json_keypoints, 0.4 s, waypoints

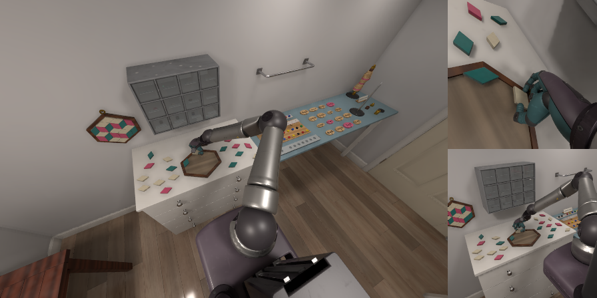R 633 31 18, 0 0 -100, 87 49 0, 17, tips 17 24 107, 18 68 108, 6 44 67, -10 41 59, -22 40 54. Base. Camera 12 121 796, 57 -26 -78, -42 -91 0
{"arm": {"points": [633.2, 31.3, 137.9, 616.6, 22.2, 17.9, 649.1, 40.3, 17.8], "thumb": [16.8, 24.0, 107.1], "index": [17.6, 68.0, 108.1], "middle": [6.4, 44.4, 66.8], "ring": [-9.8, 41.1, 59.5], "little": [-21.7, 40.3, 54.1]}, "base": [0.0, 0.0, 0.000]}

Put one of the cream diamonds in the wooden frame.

{"arm": {"points": [633.3, 31.7, 133.1, 613.4, 20.6, 13.2, 652.6, 42.4, 13.1], "thumb": [15.8, 17.9, 107.2], "index": [16.4, 74.1, 108.3], "middle": [6.4, 44.5, 66.7], "ring": [-9.9, 41.2, 59.3], "little": [-21.7, 40.3, 55.1]}, "base": [0.0, 0.1, 0.000]}
